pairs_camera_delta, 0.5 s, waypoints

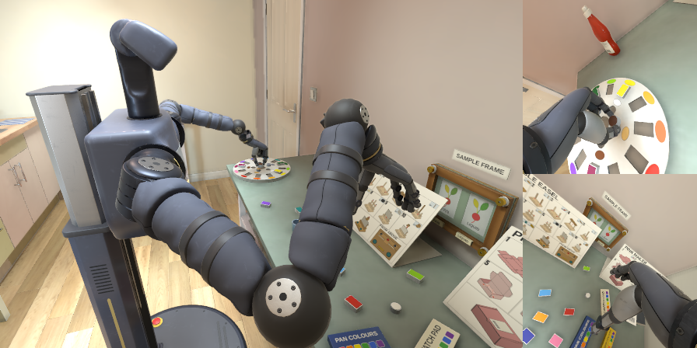R 247 68 608, 2 91 41, 97 -11 21, 96, tips 15 -12 123, 21 106 124, 4 106 125, -13 107 122, -28 104 102. L -4 -54 1448, 2 92 40, -92 17 -35, 10, tips 15 -29 124, 15 -63 126, 7 -45 63, -10 -43 56, -22 -42 51. Base. Camera 604, -2 -91 -41

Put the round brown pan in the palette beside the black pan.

R: position x=+0 y=+0 z=+0 | L: position x=-38 y=-5 z=+63 rotation rx=+0.5 ry=-0.1 rz=+0.1 grip=-10 thumb thumb_x=+1 thumb_y=-14 thumb_z=-5 index index_x=+2 index_y=+15 index_z=-5 middle middle_x=+0 middle_y=+0 middle_z=+0 ring ring_x=+0 ring_y=+1 ring_z=+0 little little_x=+1 little_y=+1 little_z=+0 | base forward=+0 left=+0 turn_left=+0.0
